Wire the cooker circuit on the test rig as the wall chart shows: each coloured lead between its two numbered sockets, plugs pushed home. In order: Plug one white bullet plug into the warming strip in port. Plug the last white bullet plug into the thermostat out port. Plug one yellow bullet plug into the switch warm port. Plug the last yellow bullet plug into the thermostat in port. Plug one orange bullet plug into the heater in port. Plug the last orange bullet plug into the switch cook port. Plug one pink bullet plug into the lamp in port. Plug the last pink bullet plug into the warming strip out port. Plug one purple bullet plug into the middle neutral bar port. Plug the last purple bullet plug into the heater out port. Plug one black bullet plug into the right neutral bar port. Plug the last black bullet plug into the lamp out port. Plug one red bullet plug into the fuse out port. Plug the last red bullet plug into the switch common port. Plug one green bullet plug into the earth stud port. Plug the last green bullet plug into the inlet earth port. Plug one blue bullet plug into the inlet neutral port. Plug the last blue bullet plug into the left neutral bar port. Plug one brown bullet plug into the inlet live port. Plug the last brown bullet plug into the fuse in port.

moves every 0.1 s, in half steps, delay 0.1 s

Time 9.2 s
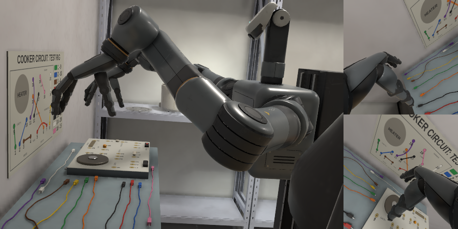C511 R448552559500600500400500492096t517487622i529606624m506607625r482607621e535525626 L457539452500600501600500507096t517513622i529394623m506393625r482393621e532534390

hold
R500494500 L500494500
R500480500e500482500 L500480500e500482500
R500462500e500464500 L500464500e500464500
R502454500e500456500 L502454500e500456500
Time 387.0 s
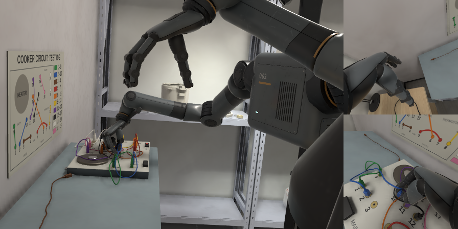C511 R456607594526592470414507450000t504541620i524549623m506545564r486543556e550562609 L498517420500600501594500535096t517513622i529394623m506393625r482393621e588512382

hold
R500500500500500500500
hold
R498502502
hold
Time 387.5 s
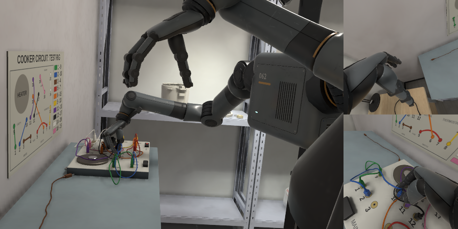C511 R456607594526592470414507450000t504542620i524549623m506545564r486543556e551562609 L498516421500600501594500535096t517513622i529394623m506393625r482393621e588512382

R500500500
hold
hold
hold
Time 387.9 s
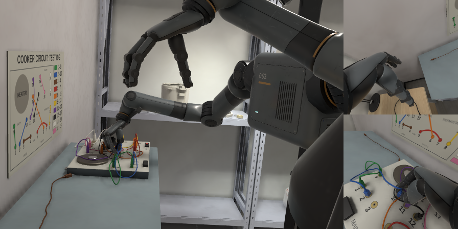C511 R456607594526592470414508450000t504542620i524549623m506545564r486543556e551562609 L498516421500600501594500535096t517513622i529394623m506393625r482393621e588512382

Rt515523491i499479488
R500502502t513515495i499488493m500499503r500499503
R501504504t510501500i500503499m500498507r500499505
Rt508491503i501513502m500500507r500497507
Rt508489503i501512502m500500507r500498507
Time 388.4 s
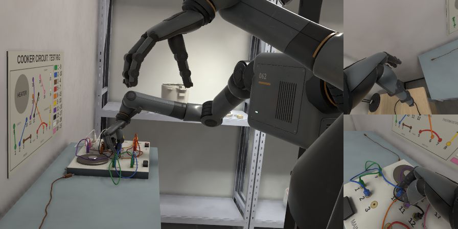C511 R456607594526592470414507450000t505541621i524551623m506544567r487542559e550562609 L498516421500600501594500535096t517513622i529394623m506393625r482393621e588512382

Rt508490502i501509501m500501508r500499505
R500502500t507494501i500503500
Rt504499500m500501505
Rt501501500i500499500
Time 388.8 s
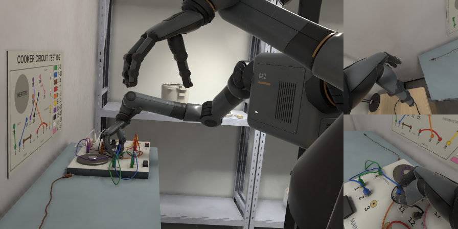C511 R456607594526592470414507450009t516529624i525564625m506544576r487540566e550562609 L498517421500600501594500535096t517513622i529394623m506393625r482393621e588512382

Ri500499500m500500499
R500498500t499501500m500499497
R500494500
R500488500
R500484500m500500499
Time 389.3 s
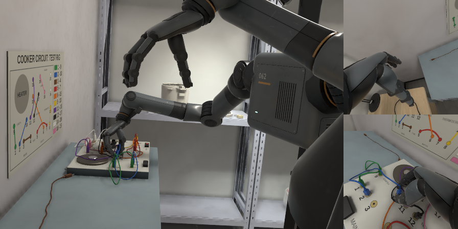C511 R456607594526592469414507450007t517530624i525563625m506544576r487540566e550562609 L498516421500600501594500535096t517513622i529394623m506393625r482393621e588512382

R500484500
R500490500
hold
hold
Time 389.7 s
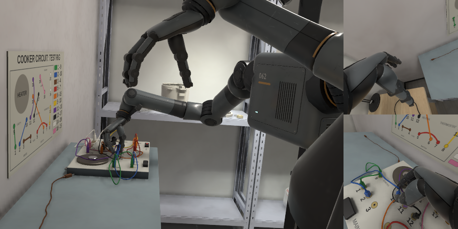C511 R456604594526592470414507450007t517530624i525563625m506544575r487540566e550561610 L498516421500600501594500535096t517513622i529394623m506393625r482393621e588512382

R502482500501496508500
R504464499504492518500
R506458499509486533500
R508462497514482545500
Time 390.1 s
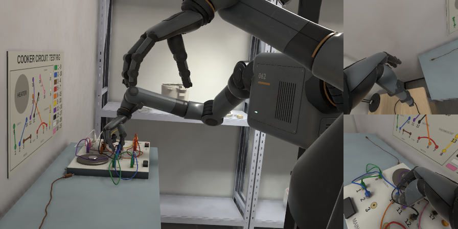C511 R456600594521594472415503447007t517530624i525563625m506544575r487540566e553561611 L498517421500600501594500535096t517513622i529394623m506393625r482393621e588512382

R510470497519482550500
R509478495523484551500
R507490495529484553500
R507504495535486552500
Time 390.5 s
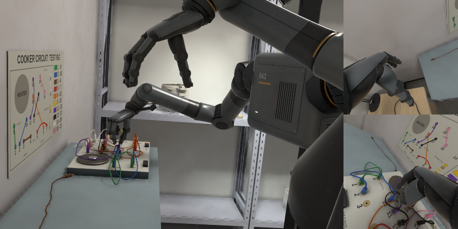C511 R456594594493598483424484437007t517530624i525563625m506544575r487540566e565565611 L498516421500600501594500535096t517513622i529394623m506393625r482393621e588512382

R509518493539490547500
R509528493538492539500
R505534495528494528500
R501536496519498520500
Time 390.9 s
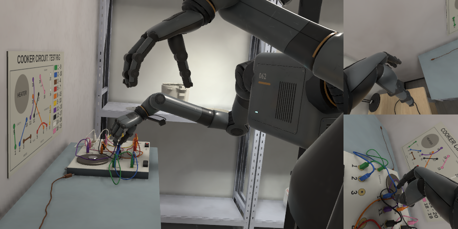C511 R457596594455589509439477424007t517530624i525563625m506544575r487540566e579570607 L498516421500600501594500535096t517513622i529394623m506393625r482393621e588512382

R500526498509500509500
hold
hold
R502500500500500500500
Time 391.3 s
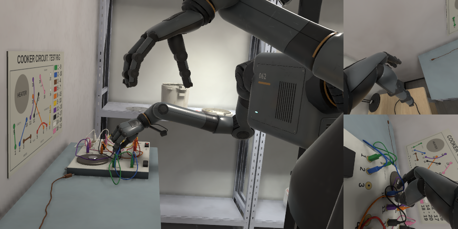C511 R457601594447583516442478422007t517530624i525563625m506544575r487540566e582572604 L498517421500600501594500535096t517513622i529394623m506393625r482393621e588512382

hold
hold
R500506500
R500514500
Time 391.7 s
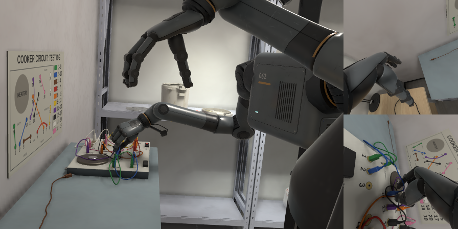C511 R457601594447583516442478422007t517530624i525563625m506544575r487540566e583572604 L498516421500600501594500535096t517513622i529394623m506393625r482393621e588512382

R502516500
R502512498
R500510500
R500508500
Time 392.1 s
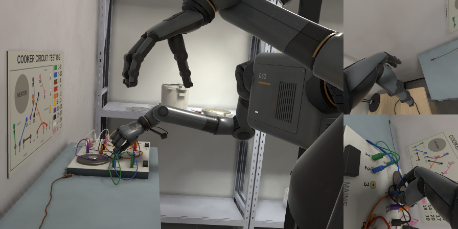C511 R457604594447583516442478422007t517530624i525563625m506544575r487540566e583572604 L498516421500600501594500535096t517513622i529394623m506393625r482393621e588512382

hold
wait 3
Rt500505500i499495500
hold
Rt500505500i499495500
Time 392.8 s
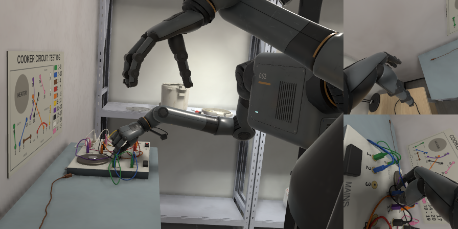C511 R457604594447583516442478422005t517531624i525562625m506544575r487540566e583573603 L498516421500600501594500535096t517513622i529394623m506393625r482393621e588512382

Rt501500500i499495500
R498500500t500499500i499495500
Rt501510497i499491497m500500499
Rt502520493i499483492m500500497r500500497
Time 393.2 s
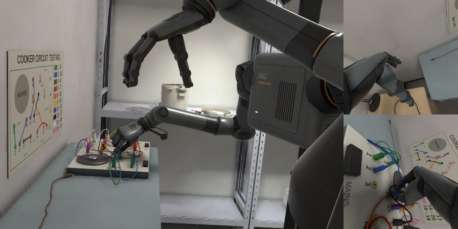C511 R457604594447583516442478422001t517533624i524557626m506544575r487540566e583573603 L498516421500600501594500535096t517513622i529394623m506393625r482393621e588512382

Rt502521493i499483492
Rt503519494i499484493m500500497r500500497
Ri499485493m500500497r500500497
Rm500500497r500500497
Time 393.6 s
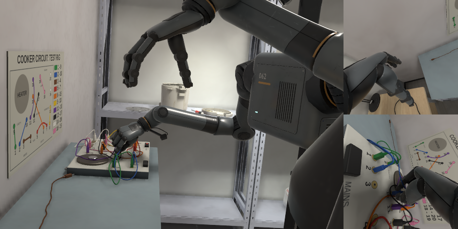C511 R457605594447583516442478422000t515535623i524555625m506544571r487540563e583573603 L498516421500600501594500535096t517513622i529394623m506393625r482393621e588512382

Rm500500497r500500497
hold
Rt504519493i499483492m500500497r500501497
Rt504522492i499481491m500500497
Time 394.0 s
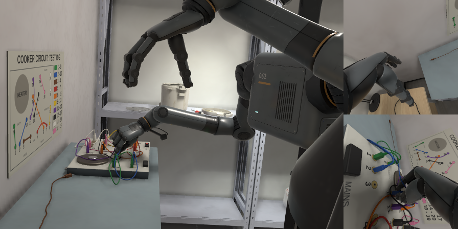C511 R457605594447583516442478422000t515535623i524555625m506544567r487540559e583573603 L498516421500600501594500535096t517513622i529394623m506393625r482393621e588512382

R500500500501500504500t504523491i498480490m500500497
R502500500503500508500m500501498r500501499
R504502499503500508500t505526490i498477489
R502506500t506527489i498476488r500502499
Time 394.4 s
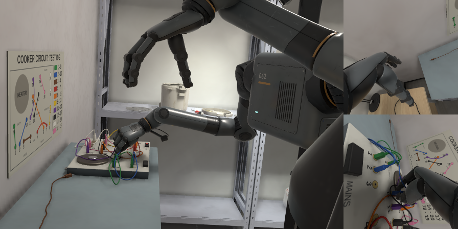C511 R457605593444581517443477422000t514536623i524555624m506545564r487542557e584573603 L498517421500600501594500535096t517513622i529394623m506393625r482393621e588512382

R500510502
R499514504
R499520504
R499524504
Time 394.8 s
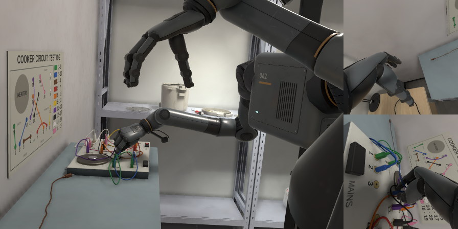C511 R457605593443580517443476421000t513537623i524555625m506545564r486543556e585573602 L498516420499600501594500535096t517513622i529394623m506393625r482393621e588512382

R499526506
R497528506
R497530506
R497530506
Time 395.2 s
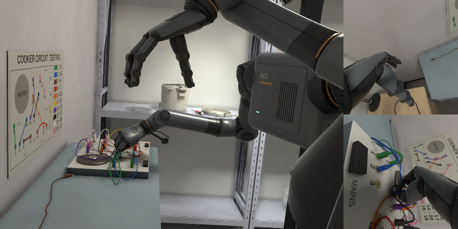C511 R458606593442580517443475421000t510539622i524555625m506545564r486543556e585573602 L499516420499600501594500535096t517513622i529394623m506393625r482393621e588512382

R497530506
hold
R497524506
R497518506
R497512505
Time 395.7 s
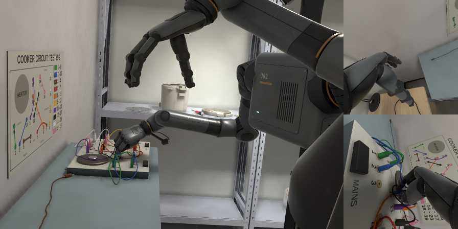C511 R458606593442580517443475422000t509540622i524555625m506545564r486543556e585573602 L499516420499600501594500535096t517513622i529394623m506393625r482393621e588512382

R497506505
R499504504
hold
hold
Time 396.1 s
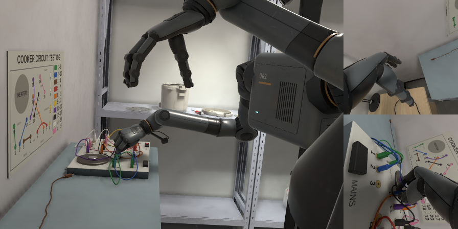C511 R458606593443580516443476422000t510539622i524555625m506545564r486543556e585573602 L498516420500600501594500535096t517513622i529394623m506393625r482393621e588512382

hold
R498500500500500500500
hold
R498502502
hold
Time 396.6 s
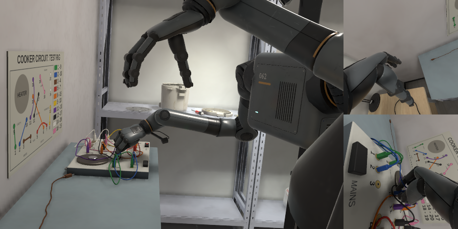C511 R458606593443580516443475422000t510539622i524555625m506545564r486543556e585573602 L498516421500600501594500535096t517513622i529394623m506393625r482393621e588512382

Rt509522491i498477488
R498504502t508512496i499486494m500499504r500498504
R499506504t506499500i500500499m500498507r500498507
Rt505492501i501507500m500500506r500500507
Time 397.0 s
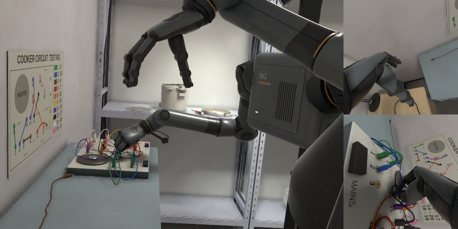C511 R458606593443580516443475422000t510539622i524555625m506545564r486543557e585573602 L498516420500600501594500535096t517513622i529394623m506393625r482393621e588512382

R498506502502500498500t506492501i501507500m500500507r500500506
Rt505493501i501506500m500501508r500499504
Rt502497500i500503500m500501508
Ri500500501
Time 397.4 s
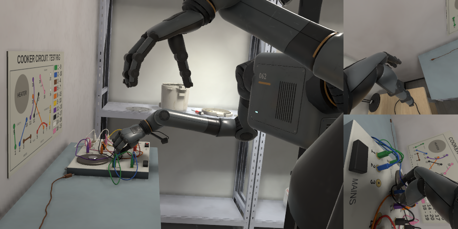C511 R457606594443581517443476421006t517530623i525563625m506544574r487541566e585573602 L498516421500600501594500535096t517513622i529394623m506393625r482393621e588512382

Rt499501500i500499500
hold
Rm500500499
R500496500
R500490500
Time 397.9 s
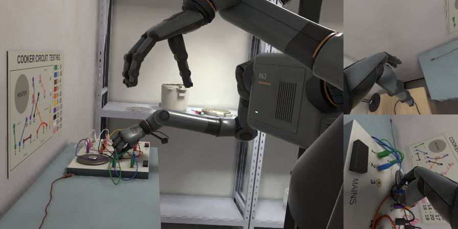C511 R458607594443581517443476421007t517530623i525563625m506544577r487540566e585573602 L498516421500600501594500535096t517513622i529394623m506393625r482393621e588512382

R500490500m500500499
R498492500
Rm500499499
R500498500m500499499
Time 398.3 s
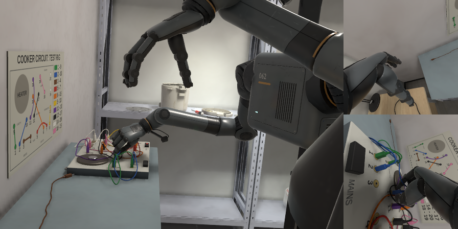C511 R457605594443581517443476421007t517530623i525563625m506544576r487540566e585573603 L498516421500600501594500535096t517513622i529394623m506393625r482393621e588512382

Rm500500499
hold
hold
R500498500
R498496498
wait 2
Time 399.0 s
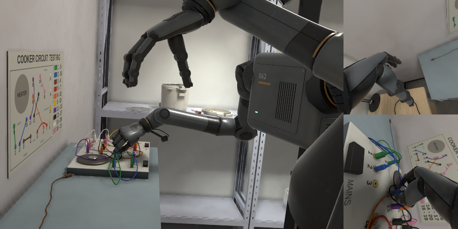C511 R457604594443581517443476421006t517530623i525563625m506544575r487540566e585573603 L498516421500600501594500535096t517513622i529394623m506393625r482393621e588512382

hold
Rt500504500i500496500
hold
Rt500504500i499496500
Rt500504500i499496500
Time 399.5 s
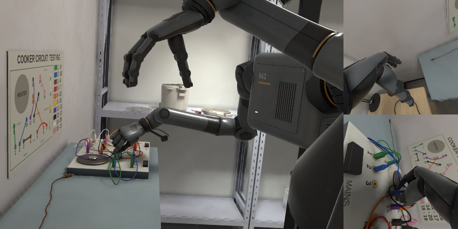C511 R457604594443581517443476421002t517533623i525559625m506544575r487540566e585573603 L498516421500600501594500535096t517513622i529394623m506393625r482393621e588512382

Rt500499500i499495500
Rt501505498i500494498
Rt502519493i498482492m500500497r500500498
Rt504531487i498473485r500500497
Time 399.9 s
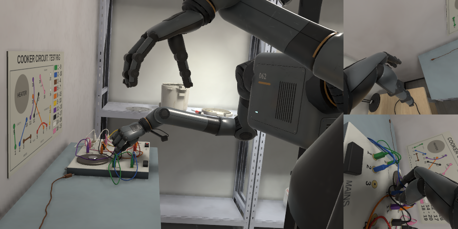C511 R457604594443581517443476421000t517534623i524556625m506544575r487540566e585573603 L498517421500600501594500535096t517513622i529394623m506393625r482393621e588512382

Rt505533485i498470482m500500497r500500497
Rm500500497r500500497
Rm500500497r500500497
Rm500500497r500500497
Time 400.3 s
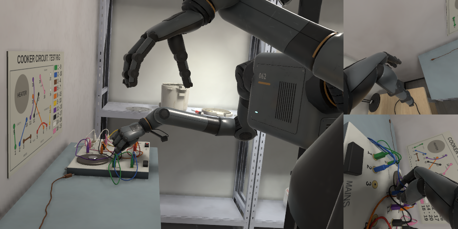C511 R457604593443581517443476421000t513537623i524555624m506544570r487541562e585573603 L498517421500600501594500535096t517513622i529394623m506393625r482393621e588512382

Rm500500497r500500497
R500496502
Rm500500497r500501497
hold
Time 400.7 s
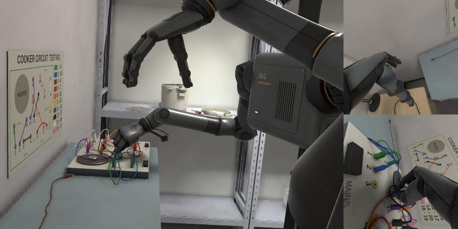C511 R457604593443581517443476421000t513537623i524555624m506544567r487541559e585573603 L498517421500600501594500535096t517513622i529394623m506393625r482393621e588512382

Rt508531485m500500497
R500500502m500501498r500501499
R500502500
R502506500
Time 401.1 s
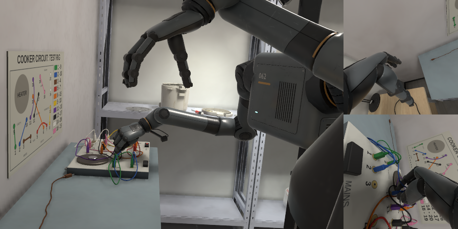C511 R457604593443581516443476421000t513537622i524555624m506545564r487542557e585573603 L498517421500600501594500535096t517513622i529394623m506393625r482393621e588512382

R502508500
R500510502
R500514502
R500514502
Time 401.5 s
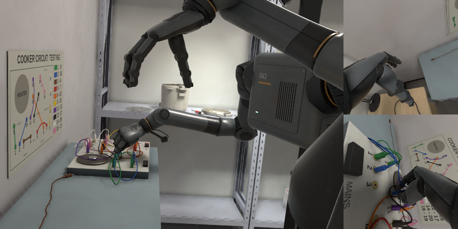C511 R457605593443580517443476421000t512538622i524555624m506545564r486542556e585573603 L498516420500600501594500535096t517513622i529394623m506393625r482393621e588512382

hold
hold
hold
hold
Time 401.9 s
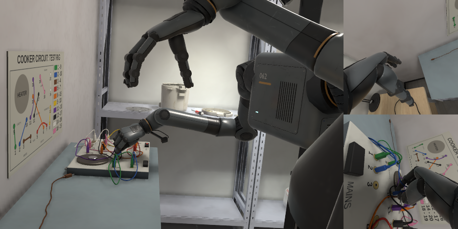C511 R457605593443580517443476421000t511538622i524554624m506545564r486542556e585573603 L498516420500600501594500535096t517513622i529394623m506393625r482393621e588512382

hold
R501512504
R501514506
R503514506
R503516506
R503516508
hold
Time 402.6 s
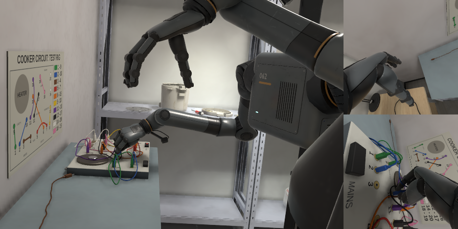C511 R457605593442580517443475421000t510539622i524555624m506545564r486542556e585573603 L498517420500600501594500535096t517513622i529394623m506393625r482393621e588512382

R501516508
hold
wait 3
R501512506
R501508504
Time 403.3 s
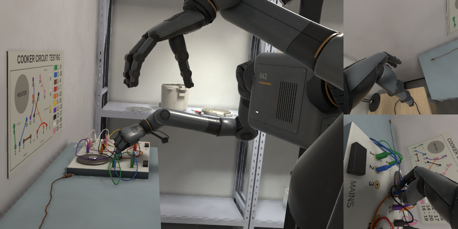C511 R458605593442580516443475421000t510539621i524555624m506545564r486542556e585573603 L498517420500600501594500535096t517513622i529394623m506393625r482393621e588512382

R499506504
R498504502
R500502502
hold
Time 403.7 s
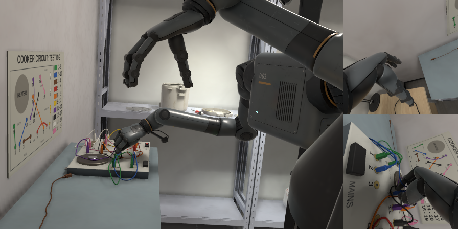C511 R458605593443581516443476421000t510539621i524554624m506545564r486542556e585573603 L498517420500600501594500535096t517513622i529394623m506393625r482393621e588512382

hold
hold
Rt510526489i498474486m500500501r500500501
Rt508513496i499487494m500499505r500499504
Rt506497501i500502500m500501507r500499505
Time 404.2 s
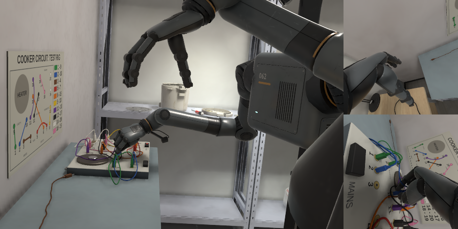C511 R458605593443581516443476421000t510539622i524554624m506545564r486542557e585573603 L498516420500600501594500535096t517513622i529394623m506393625r482393621e588512382

Rt505492502i501508501m500499509r500497507
Rt506492502i501508501m500499507r500499507
Rt505493501i501506501
Rt502498500i500502500
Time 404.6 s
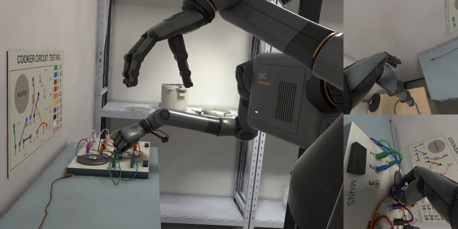C511 R458605594443581517443476421004t516532624i525562625m506544574r487540565e585573603 L498516421500600501594500535096t517513622i529394623m506393625r482393621e588512382

Ri500499500
Rt499501500
hold
hold
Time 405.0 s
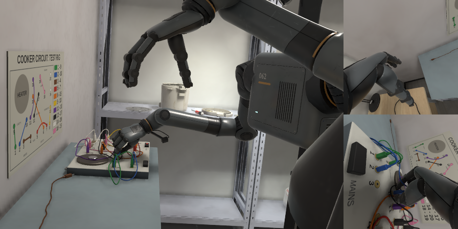C511 R458605594443581517443476421007t517530624i525563625m506544575r487540567e585573603 L498516421500600501594500535096t517513622i529394623m506393625r482393621e588512382

R500498500
hold
R500498500
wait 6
R500500500493508505500
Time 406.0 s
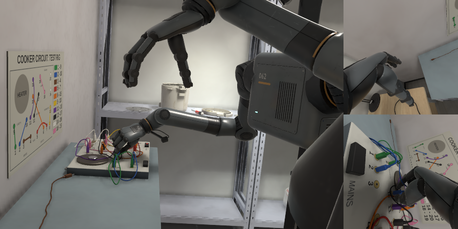C511 R458605593443581517443476421007t517530624i525563625m506544575r487540567e585573603 L498516421500600501594500535096t517513622i529394623m506393625r482393621e588512382

R500500500487518508500
R500500502485522508500
R500498502483522508500
R500500500483522508500
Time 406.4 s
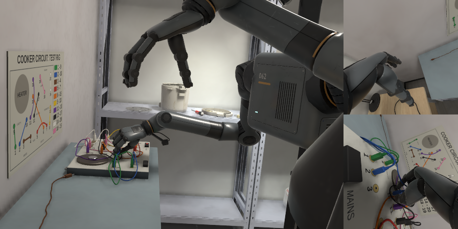C511 R457605594441579516435466432007t517530624i525563625m506544575r487540567e587576598 L498516421500600501594500535096t517513622i529394623m506393625r482393621e588512382

R500500500485522508500
R500500500487520508500
R500500500489518508500
R500500500493512505500
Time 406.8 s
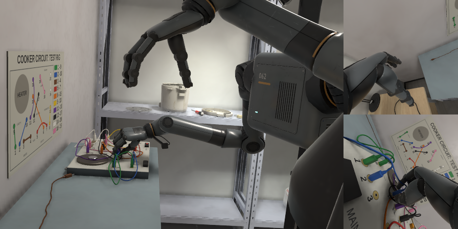C511 R457605594440578517428455447007t517530624i525563625m506544575r487540567e590581588 L498516421500600501594500535096t517513622i529394623m506393625r482393621e588512382

R500500500496506503500
R500500500498504502500
hold
hold
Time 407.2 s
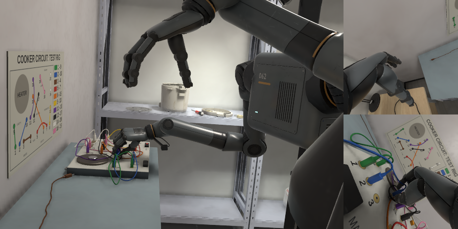C511 R457605594439577517426452452007t517530624i525563625m506544575r487540567e590583583 L498516421500600501594500535096t517513622i529394623m506393625r482393621e588512382

hold
R500500502500488498500
R499500504498476498500e498468573
R497500506498472500500
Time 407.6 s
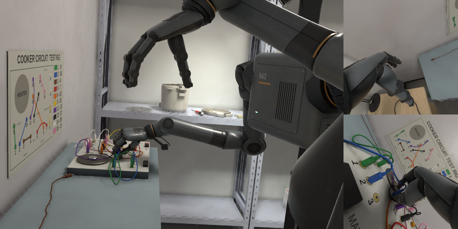C511 R457605594438577514429453448007t517530624i525563625m506544575r487540567e590582585 L498517420500600501594500535096t517513622i529394623m506393625r482393621e588512382

R497500506500472500500
R497500505500474498500
R498500502500476498500
R498498500498484500500
